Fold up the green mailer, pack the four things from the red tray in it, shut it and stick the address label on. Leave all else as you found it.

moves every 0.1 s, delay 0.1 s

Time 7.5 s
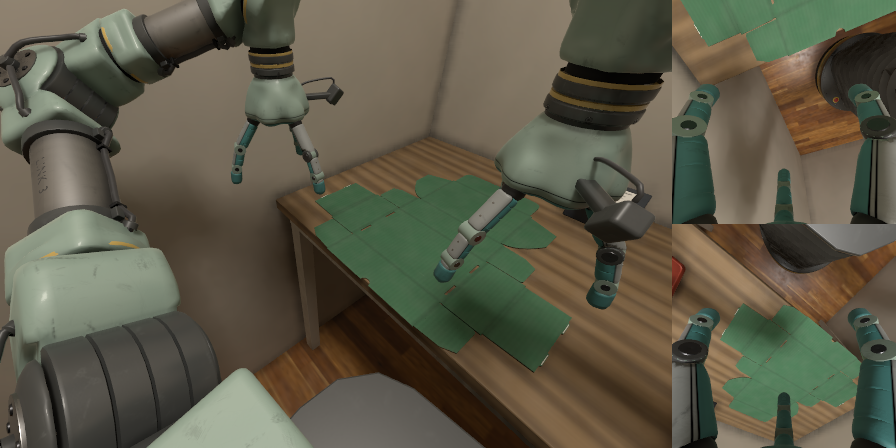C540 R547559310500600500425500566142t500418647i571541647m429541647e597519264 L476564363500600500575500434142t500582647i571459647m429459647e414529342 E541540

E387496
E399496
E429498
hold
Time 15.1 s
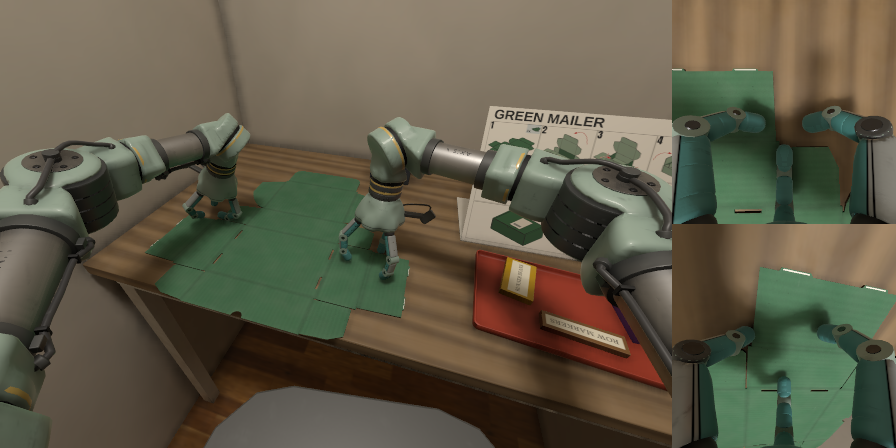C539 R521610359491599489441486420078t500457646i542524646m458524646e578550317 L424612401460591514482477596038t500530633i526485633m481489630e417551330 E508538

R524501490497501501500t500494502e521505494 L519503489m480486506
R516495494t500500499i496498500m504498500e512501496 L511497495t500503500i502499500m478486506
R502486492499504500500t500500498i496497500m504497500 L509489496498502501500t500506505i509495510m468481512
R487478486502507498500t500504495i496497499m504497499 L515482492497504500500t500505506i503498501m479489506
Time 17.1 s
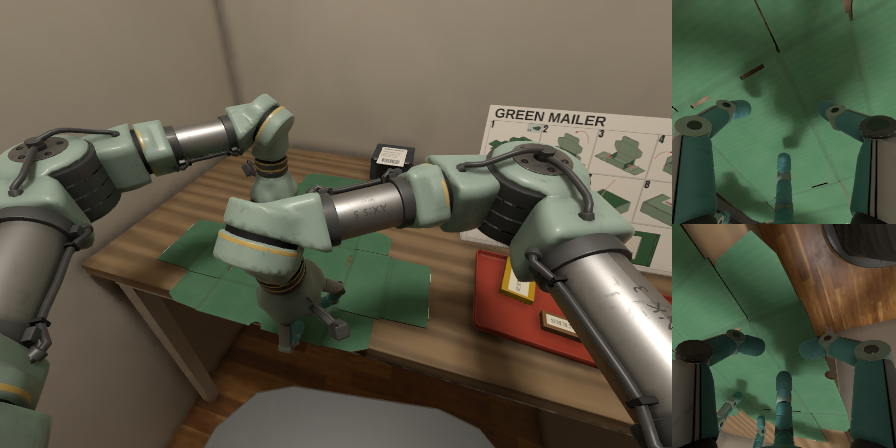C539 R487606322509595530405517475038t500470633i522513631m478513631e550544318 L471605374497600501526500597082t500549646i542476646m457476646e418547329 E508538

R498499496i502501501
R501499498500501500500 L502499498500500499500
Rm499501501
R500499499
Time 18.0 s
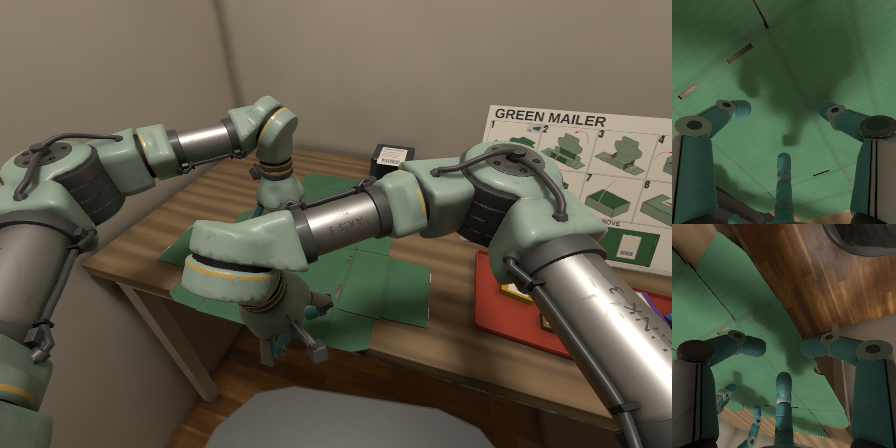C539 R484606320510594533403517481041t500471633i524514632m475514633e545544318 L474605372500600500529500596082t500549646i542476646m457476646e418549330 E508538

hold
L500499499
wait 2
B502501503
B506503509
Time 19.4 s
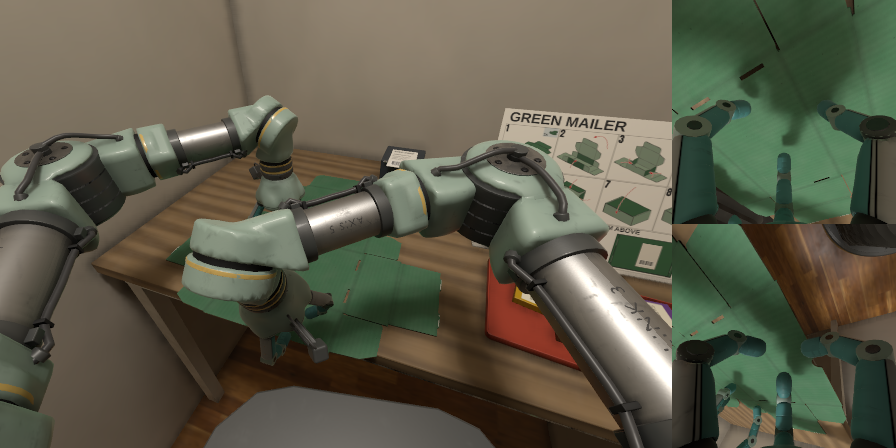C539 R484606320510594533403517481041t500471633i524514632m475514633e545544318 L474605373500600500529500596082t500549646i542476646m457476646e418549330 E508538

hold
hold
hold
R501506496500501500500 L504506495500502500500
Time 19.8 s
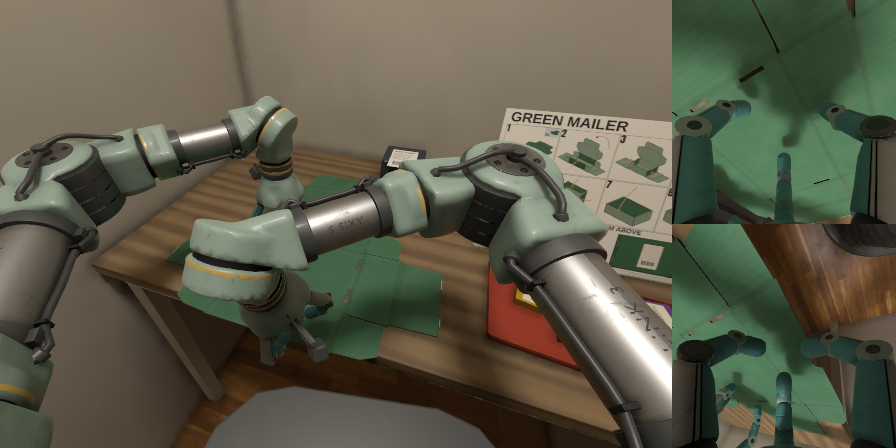C539 R484606320510594532403517481041t500471633i524514632m475514633e545544318 L474605373500600500529500596082t500549646i542476646m457476646e419549330 E508538

R501512494500503500500 L507514493500503500500
R501512493 L507520493
L505520496
L502518498
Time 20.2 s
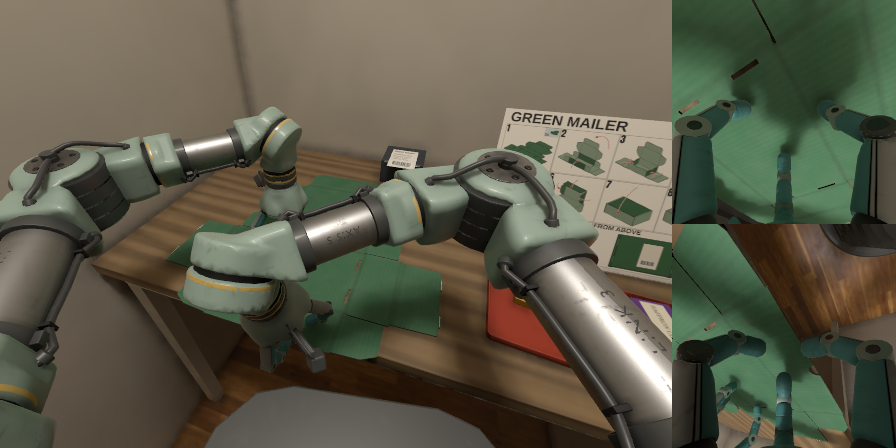C539 R484610319511594532403517483041t500471633i524514632m475514633e545546318 L476610371500600500532500595082t500549646i542476646m457476646e419551330 E508538

L501517498
L500517498
R501500501 L500517499
Li498500502m499500502
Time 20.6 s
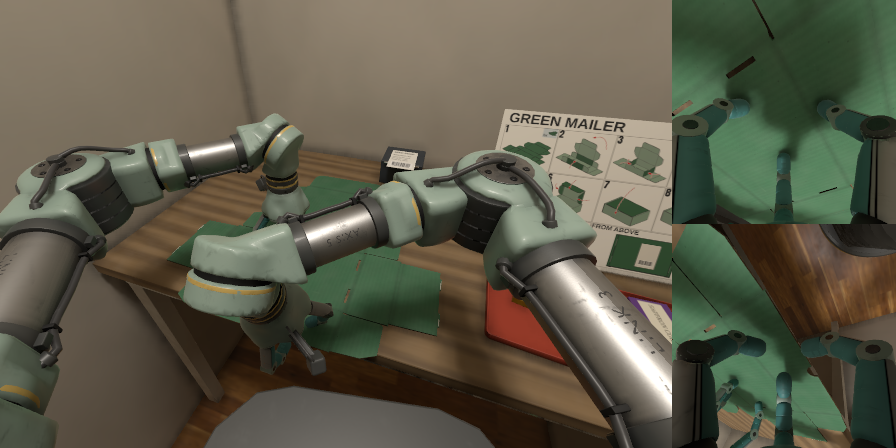C539 R484610319511594532403517483041t500471633i524514632m475514633e544547319 L476611372500600500532500595082t500549646i544476645m459476645e419553331 E508538

L499517499i497500502
Li497500503
Lt500500501
Li496501503m498501503
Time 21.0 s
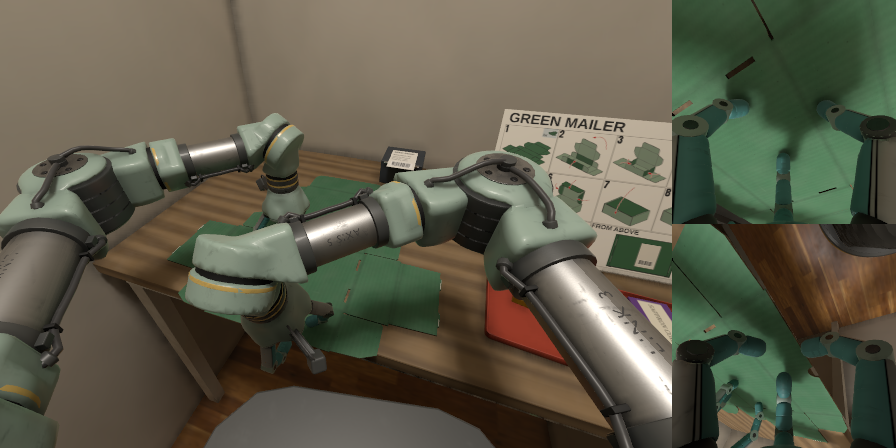C539 R484610319511594532403517483041t500471633i524514632m475514633e544547319 L476611372500600500532500595082t500548646i544475645m459475645e420553332 E508538

hold
R500500501
Lt500501500m498501502
Li496501502
hold
L499518498501500500500i495501502m497501502
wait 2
R501506501 L499517499m497501502
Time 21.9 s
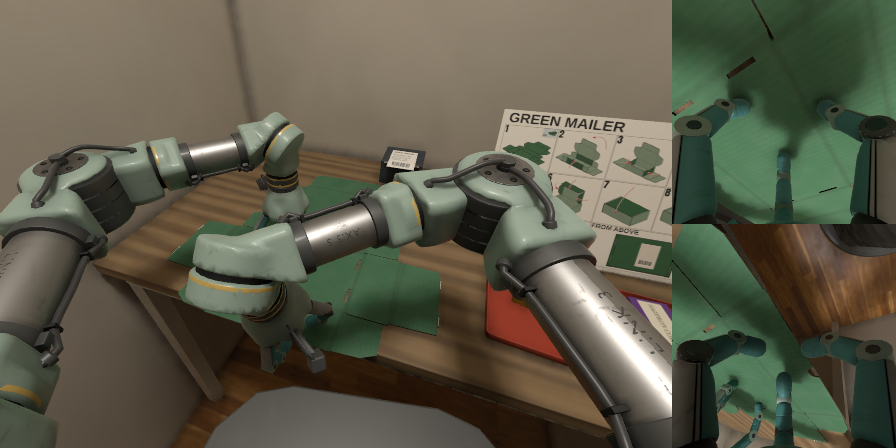C539 R484610320511594532403517483041t500471633i524514632m475514633e544547319 L476611372500600500532501595082t500549647i543476647m458476646e420553332 E508538

R501512502 L500515499i495500502
R502516503
R503513505 Li495500502m497501502
R504508508
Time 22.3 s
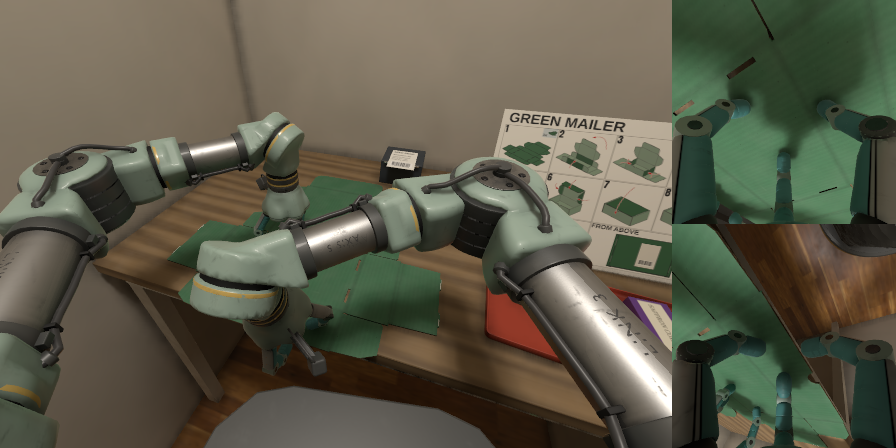C539 R484613320511594532403517483041t500471633i524514632m475514633e545550319 L476611372500600499532501595082t500549647i543475647m458475647e420552332 E508538

R505503511
R504496510 Li494501501
R503491508 Lm496501501
R503483509500498501500
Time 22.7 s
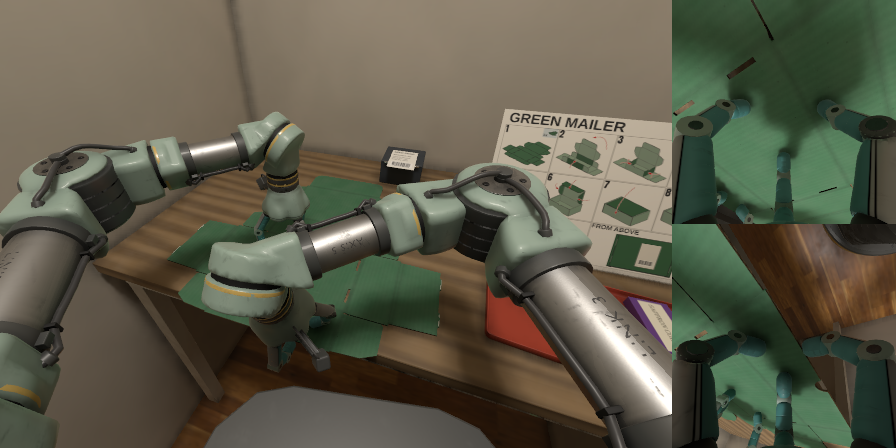C539 R485615323511594532403517483043t500471633i526515633m475514633e546551320 L476611372500600499532501595082t500549647i543475647m458476647e420552332 E508538

R503477511500495501500
R504473515499490503500i494497498
R504473518498486505500i492496497 Li495500501
R503476520497482507500i490495496
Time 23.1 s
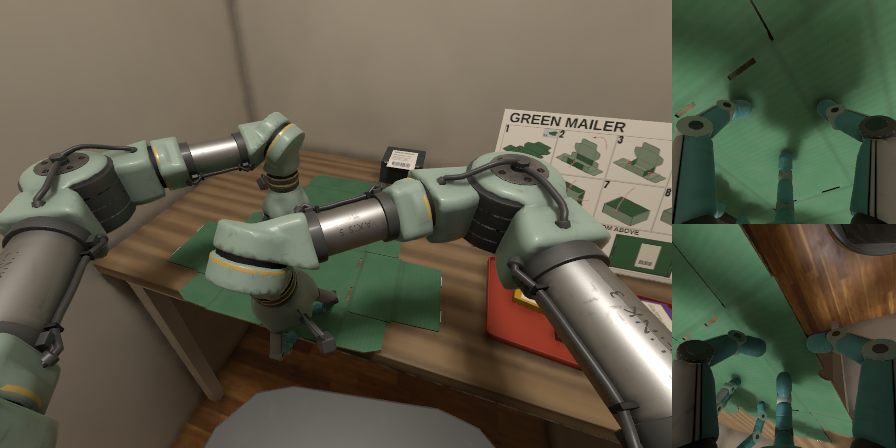C539 R486609325509594532404516478047t500471633i532518635m475514633e549547320 L476611372500600499532501595081t500549647i542476647m457478647e420552332 E508538

R503479521498480508500i486493495
R502483521499478509500i483493494 Lm498497502
R502486521501478509500i481492493 Li496499501m498496502
R502489521503478509500i479491492 Lm498495502
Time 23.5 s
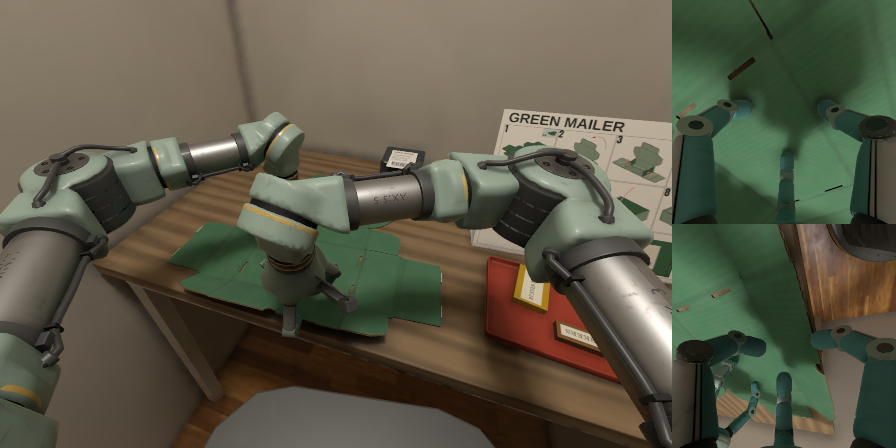C539 R486602330494596528410507457049t500471633i535518635m475514633e559546320 L476611373500600500532500595080t500549647i542477647m457480646e420553332 E508538

R502492522504478509500i479490492 Li496498501m498494502
R502494522506478509500i480490493 Lm497493502
R503497522507478508500i484491496 Lm497492502
R503496517508478508500i492494498 Li496498501m498492502
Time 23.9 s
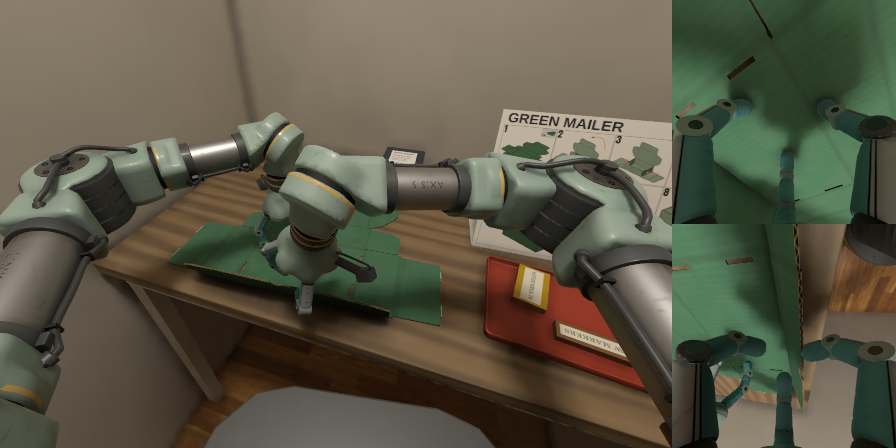C539 R486598336477594527424500436038t500471633i519514628m475514633e569549319 L476611373500600500532500595080t500549647i542476647m457480646e420553332 E508538

R504494515509478507500i496496500 Lm498491501
R505496514509478505500i499497501 L498515496
R506498514510478503500i501497501 Li497499501m498490501
R507502515510478501500i503497501 Lm499490501
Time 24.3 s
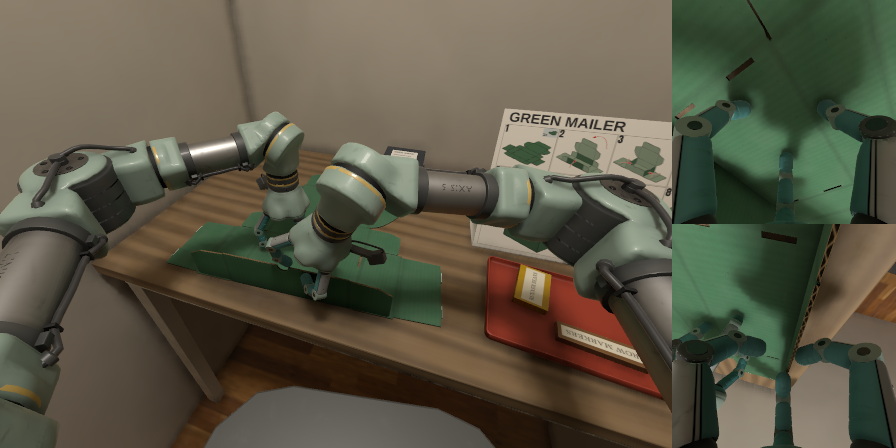C539 R487597340463589527442501418036t500471633i515512630m475514633e577554317 L476611373500600500532500595081t500549647i542475646m457478646e420553331 E508538

R508506515511478500500i504498501 Lm499490501
R511513516510478500500i506498502 Lm500490502
R512518516510479501500i508498502
R510516512507485501500i509498503
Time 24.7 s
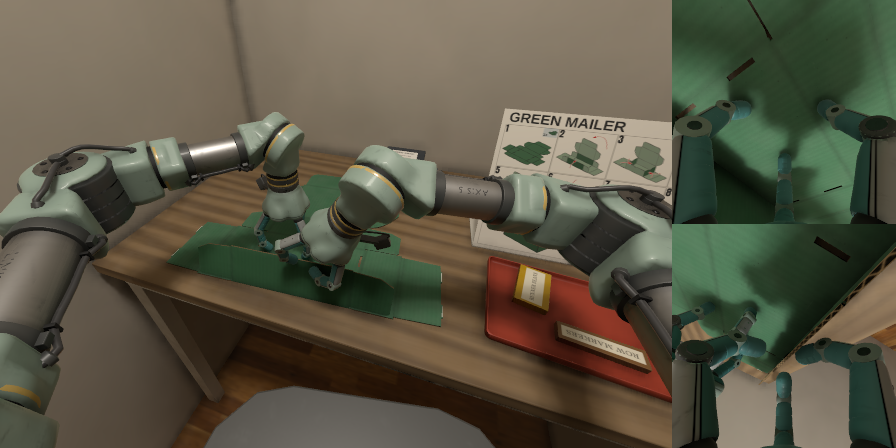C539 R489599345455585527465511407036t500471633i516513630m475514633e583557316 L476611372500600500532500595082t500549647i542476646m456475646e420553331 E508538

R506509505504491501500i510499503 Li498498502
R502494490503492500500i510500503
R500483475504489499500i510500503 Lm501493502
R500480462506487499500i509501503 Lm501493501
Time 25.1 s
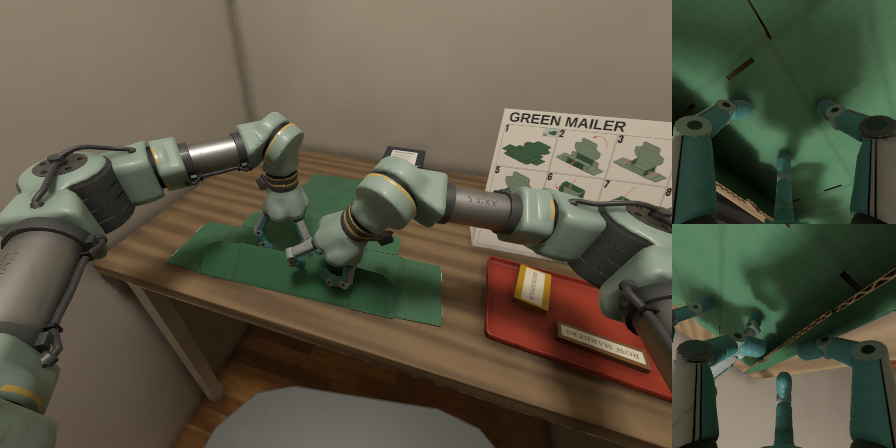C539 R491602347451583525478516404039t500471633i522512631m475514633e587561314 L476611372500600500532500595083t500549647i542476646m457475647e419553331 E508538

R502486455506486498500
R507495453505486498500
R513502454505486498500t500497500i505502500m497502500 Lm501494501
R523505460505488501500i503503499 Li498498501
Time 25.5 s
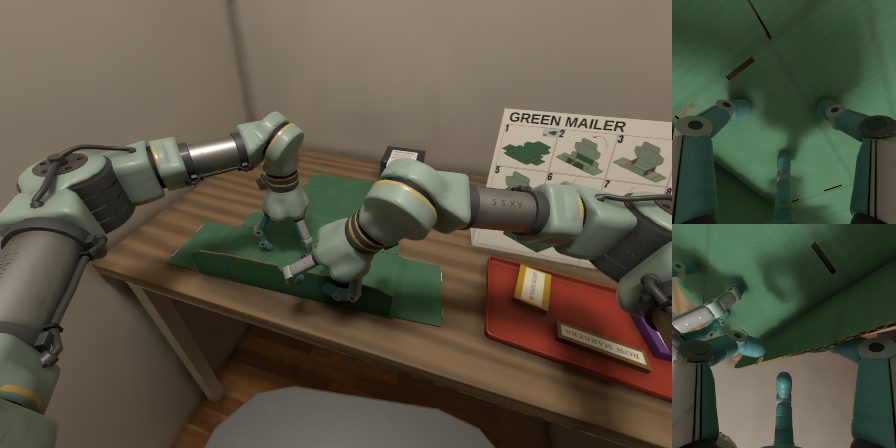C539 R491597333449583523493523403044t500471633i530513634m475514633e591557313 L476611372500600500532500595083t500549647i542476647m457475647e419553331 E508538

R531506466506490505500i499503499
R537505471506491507500i496501499 Lm502494501
R537504474505492508500
R526502481503494506500i498500500 Lm502495501
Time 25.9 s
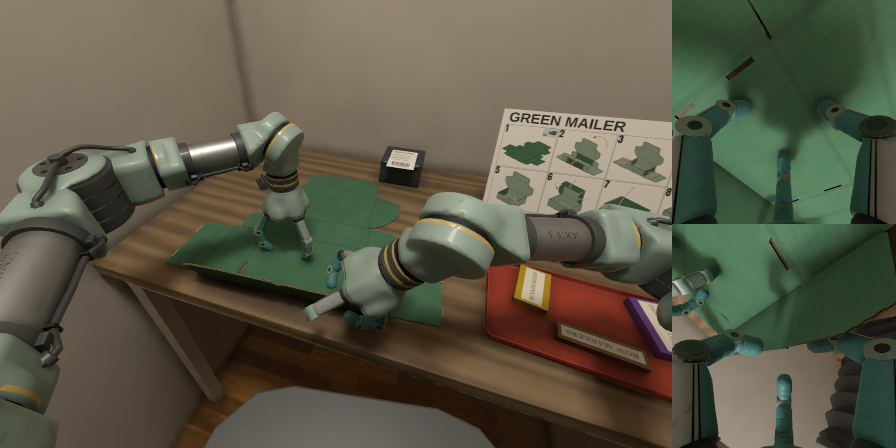C539 R500599321443579522504530405050t500468633i530516633m472516633e603561307 L476611372500600500532500595083t500549647i542476646m457475647e419553331 E508538

Ri499500500
R503500497
hold
Lm501496501
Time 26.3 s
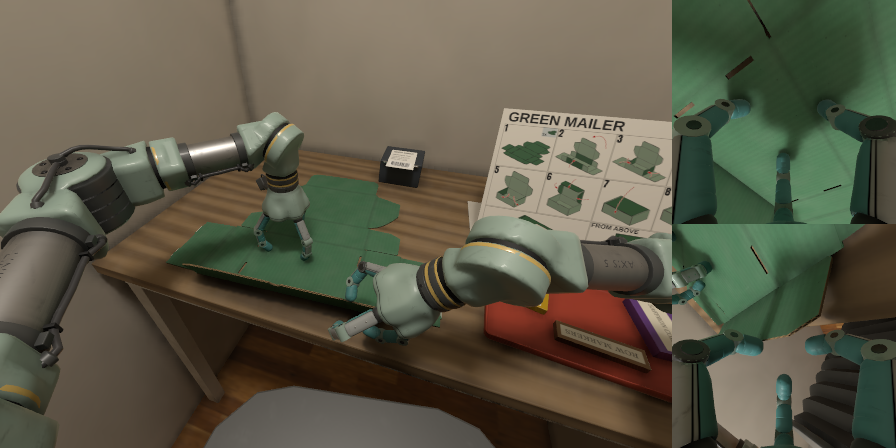C539 R507599316437575521508533406049t500468633i528516633m472516633e612565300 L476611372500600500532500595083t500549647i543476646m458474646e419553331 E508538

hold
R499499500
Li497498502
R498499500 Lm502497502
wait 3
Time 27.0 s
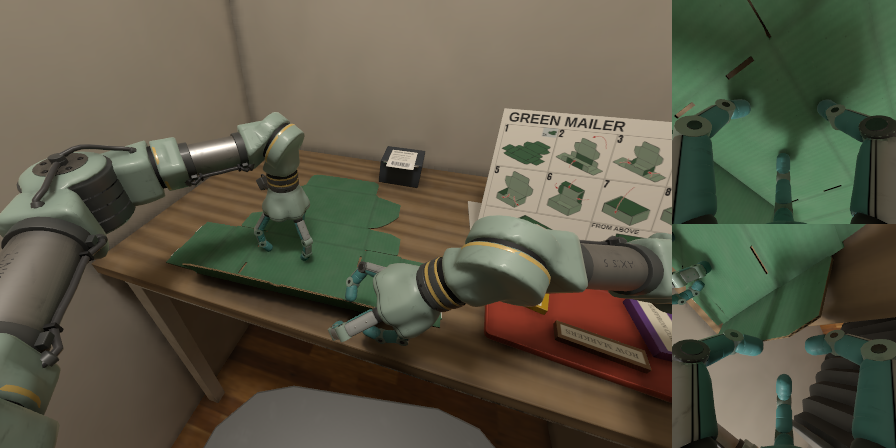C539 R507599316437575521508533406049t500468633i528516633m472516633e612565300 L476611372500600500532500595083t500549647i543476647m458474647e419553331 E508538

R506497508500499500500e506494495 Lm501498501
R514494517500497500500
R518491526501497500500 Li496498501
R517490529500497500500 Lm502498501
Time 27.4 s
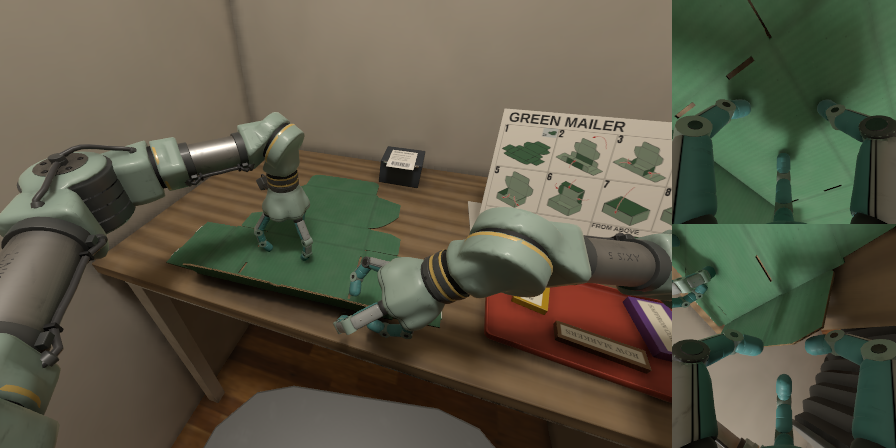C539 R509598319437575520510533406049t500468633i528516633m472516633e614563299 L476611372500600500532500595083t500549647i542476647m457475647e419553331 E508538

R512490531500498500500
R506491532
R499493533 Lm502499501
R491494533
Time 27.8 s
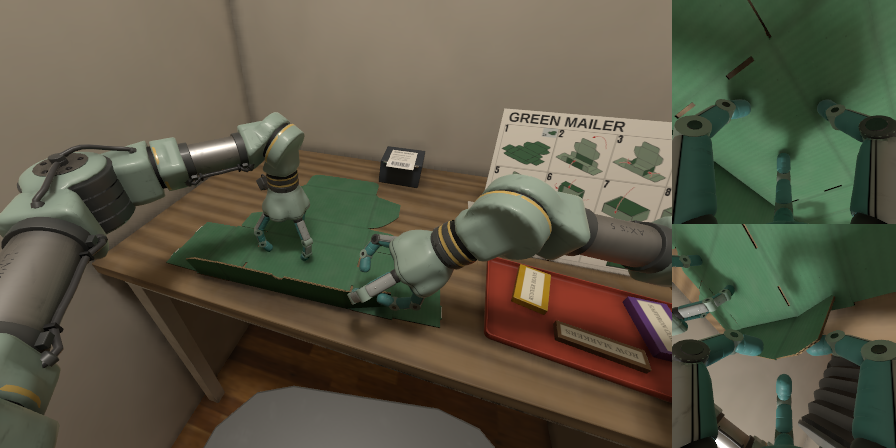C539 R513596330437575518512533406049t500468633i528517633m472516633e616562297 L476611372500600500532500595083t500549647i542476646m457475646e419553331 E508538

R482495531
R473496527i500498500
R464499521
R457501515
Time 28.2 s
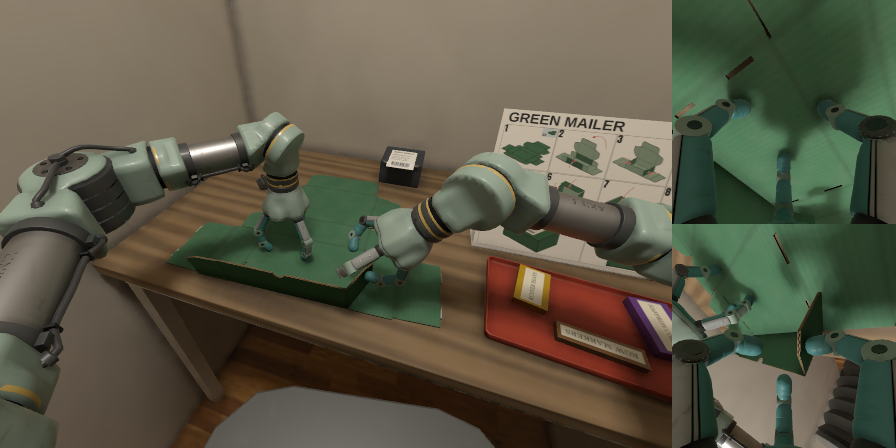C539 R507594340437575518512532406049t500468633i529516633m472516633e610561302 L476611372500600500532500595083t500549647i543476646m457475646e419553331 E508538

R453507505i499499500 Lt500499500
R453511496 Li496497502
R457517485 Lm502500502
R463518479
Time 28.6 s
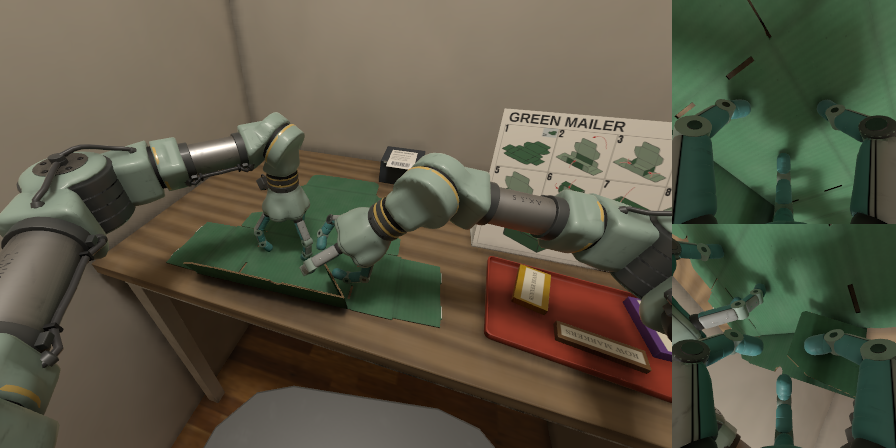C539 R493596341437575518512533406048t500468633i528515633m472516633e597561310 L476611372500600500532500595082t500549647i542476646m457475646e419553331 E508538

R475514482 Lm503500502
R489505491i499501500 Li496497501
R508490503
R524477511
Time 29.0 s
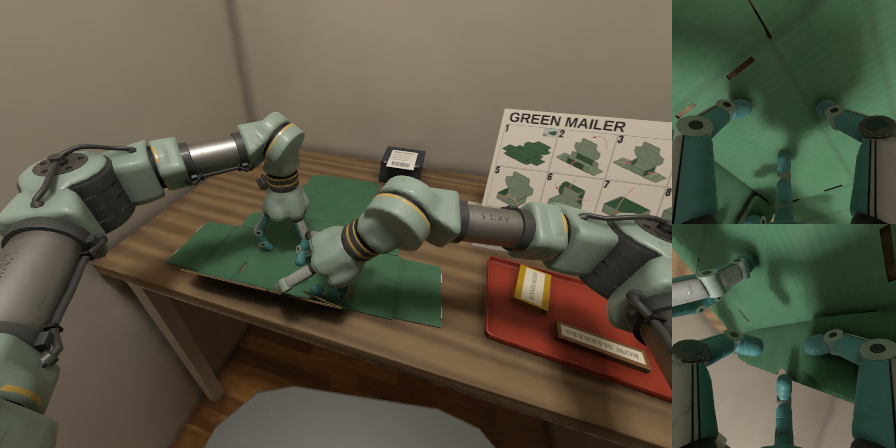C539 R485601336437575518512533406048t500468633i528515633m472516633e591564313 L476611372500600500532500595082t500548647i542476647m457475647e419553331 E508538

R535466509i500501500 Li497496501
R538462500
R537462488e532475482 Lm504500501
R533463482500500499500t500503500i497498500m503498500
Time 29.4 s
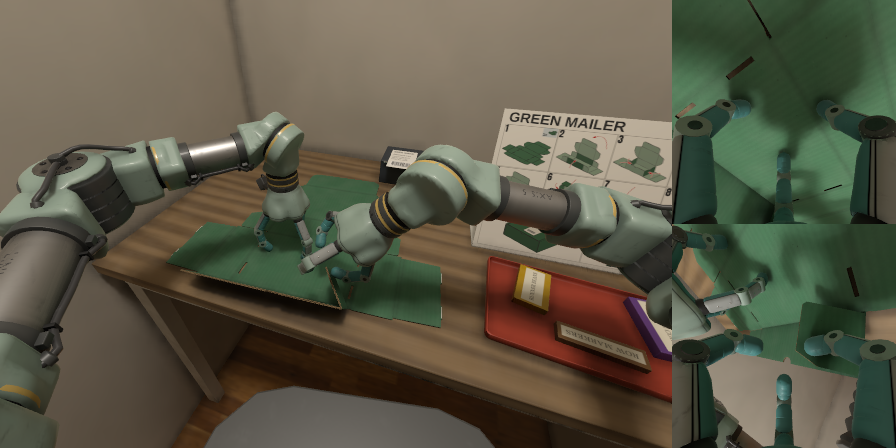C539 R496590338437575519511533406048t500468633i528516633m472516633e598559309 L476611372500600500532500595082t500548647i542476647m457475647e419553331 E508538

R528464494499500495500t500504499i494497497m506496497
R525468513497500491500t500502500i498499500m502499500
R525485530496500487500t500503498i493496497m507496497 Li496496501
R528505539495500485500t500509495i487492492m513492492
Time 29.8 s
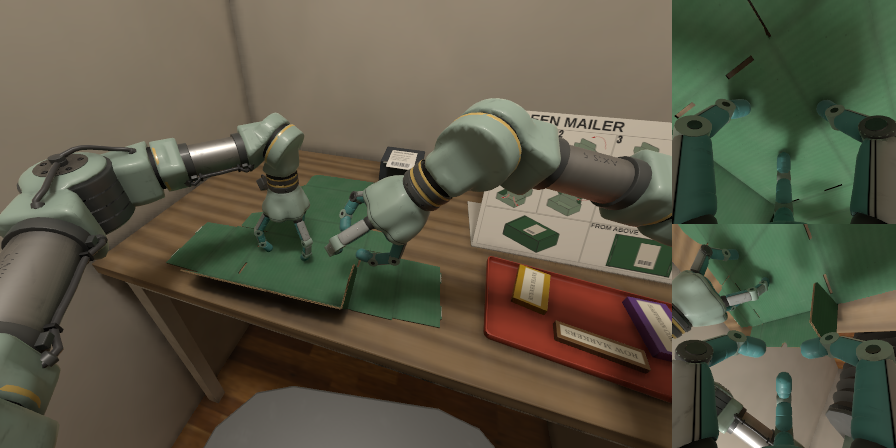C539 R506579338441579518513531406040t500471632i524514632m476514632e605549305 L476611372500600500533500595082t500548647i543476647m458475647e419553331 E508538

R531523541495499484500t500500501i502501501m499501501 Lm503501501
R533531541495500484500
R533535539496500485500t500495503
R532535539496500485500
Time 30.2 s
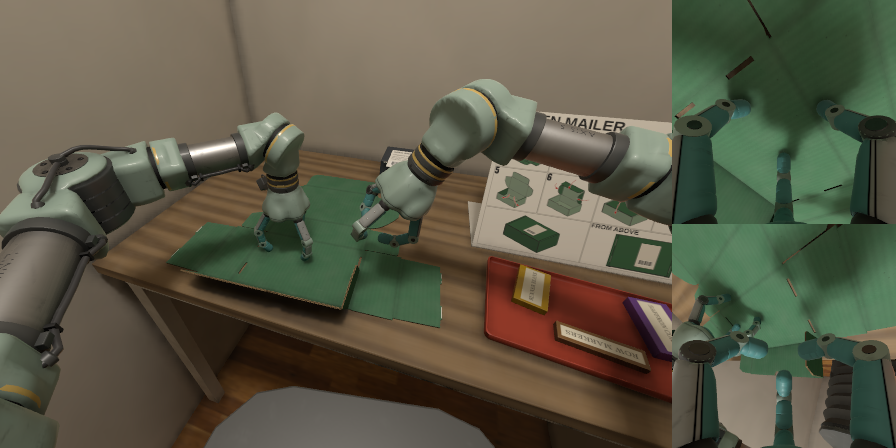C539 R517586351456589512518522404037t500472632i523513632m478513632e602544306 L476611372500600500532500595082t500548647i543476646m458475647e419553331 E508538

R532536539496500485500
R531536539496500485500m499500500 Li496495501
R528540536497500486500
R523541531498500489500 Lm504501501
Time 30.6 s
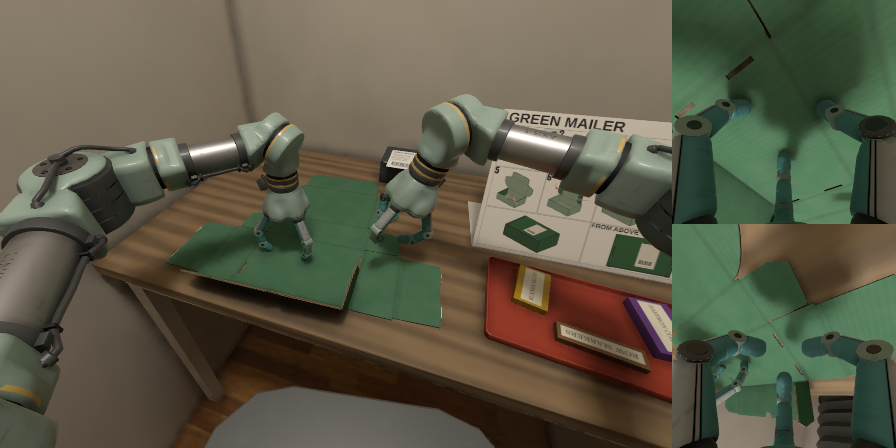C539 R528599364472596507522514403041t500471633i525514633m476514633e596544309 L476611372500600500533500595082t500548647i543476646m457475647e419553331 E508538

R515531520499500493500
Lt500501500
R502504503
Li495495502
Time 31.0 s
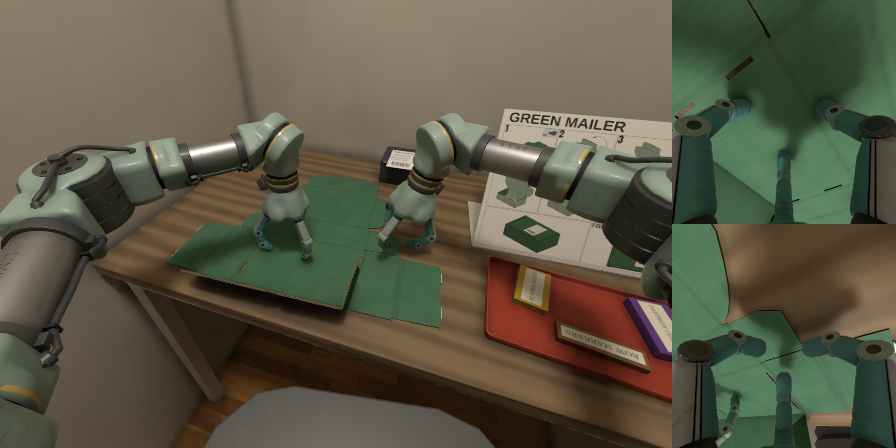C539 R534608371479598506523511403041t500471633i525514633m475514633e590547312 L476611372500600500533500595082t500548647i543476646m457475646e419553331 E508538

Lm504502501
hold
R499504500
R498512501
R497517501
R498516501
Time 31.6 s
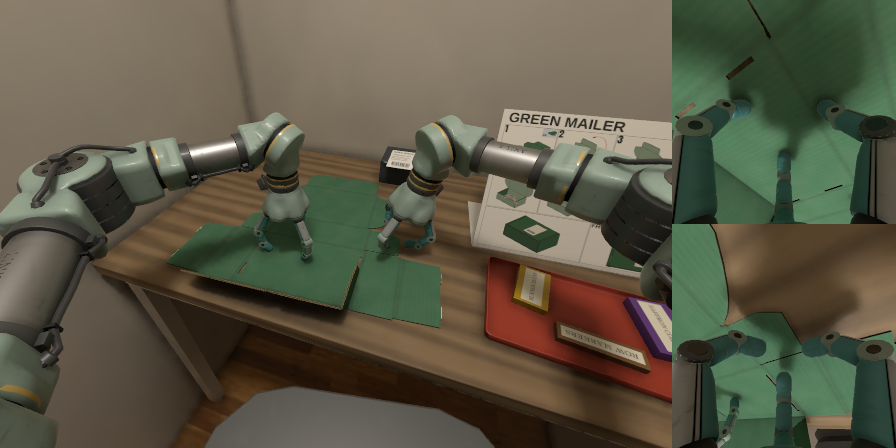C539 R533610371479598506523511403041t500471633i525514633m475514633e590548313 L476611372500600500533500595082t500549647i542476647m457475646e419553331 E508538

R496510501
R493505502 Lm505502501
R490502502
R489501502 Li495495501
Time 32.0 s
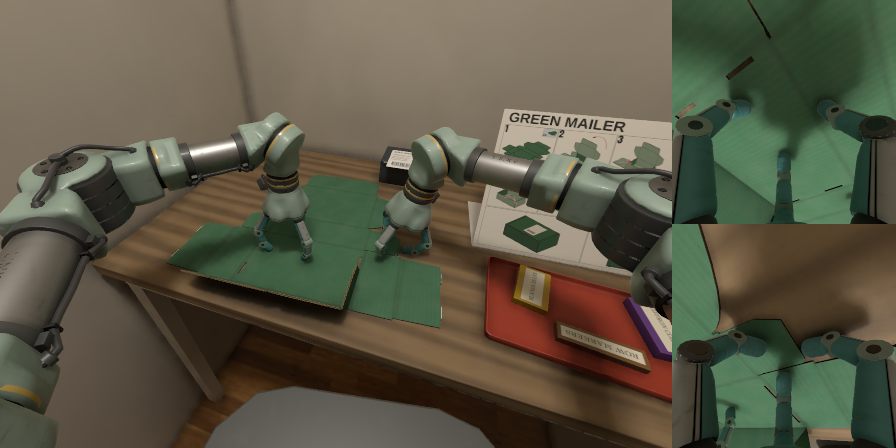C539 R532614371479598506523511403041t500471633i525514632m475514633e589551313 L476611372500600500533500595082t500549647i542476647m457475646e419553331 E508538

R491500502500500502500
R494498501502500506500
R496497501503500510500i497498500
R498495500503500512500
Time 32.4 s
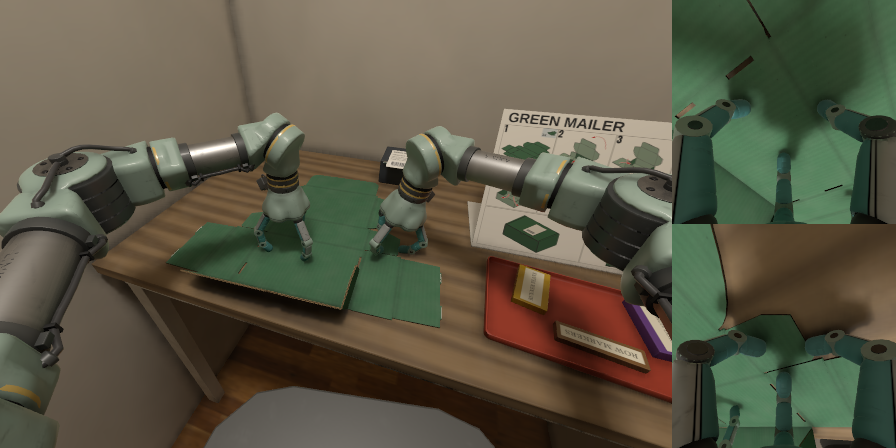C539 R530614372478597507523512403044t500471633i529517633m475514633e587551314 L476611372500600500533500594082t500549647i543476647m458475646e419553331 E508538

R498493500503500513500i494496500 Li495494501
R497491500504500513500
R496487500504499511500i492495498
R493483501i490494497 Lm505503501
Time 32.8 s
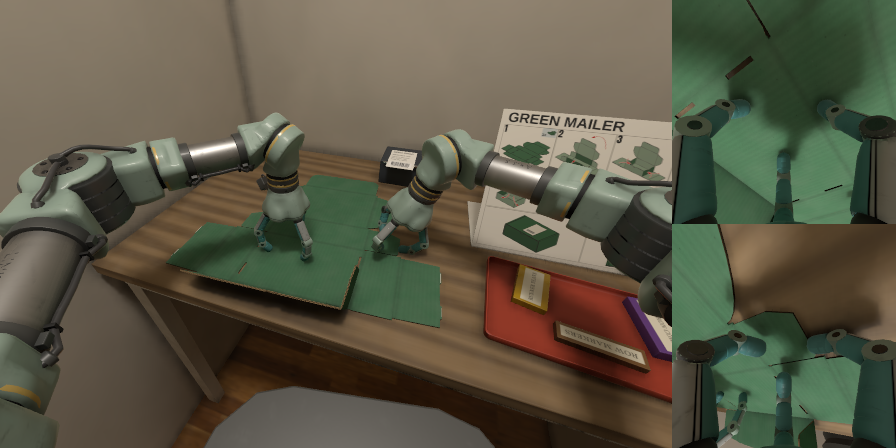C539 R530612372465593510520518404046t500471633i530518635m475514633e594555311 L476611372500600500533500594082t500549647i543476647m458475646e419553331 E508538

R490479502501499504500i489493496
R486476503i488492495
R482474504i487492495
R477473505i486492495 Li493496501m502503502
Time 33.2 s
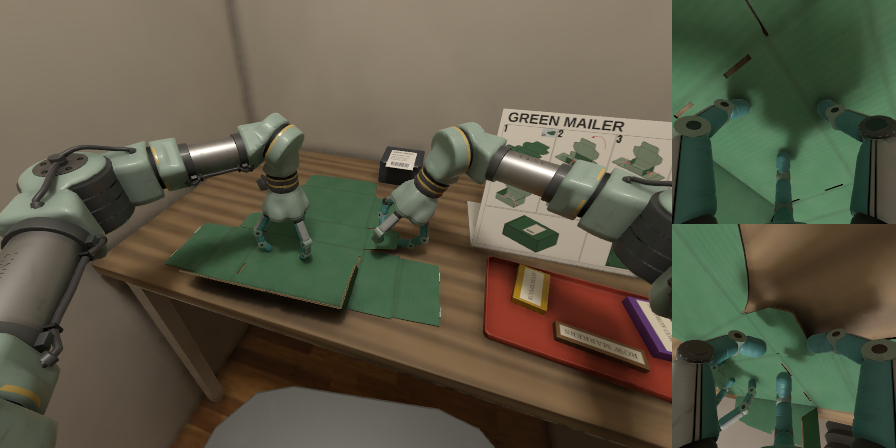C539 R528606373460591512519521404045t500471633i530517634m475514633e595554311 L476611372500600500533500594082t500549647i544474647m459476646e419553331 E508538

R471476506i488493496
R464480508 Li493497501
R460488510i497499501 Lm501502502
R457498512i501502502 Li493498500m501502501
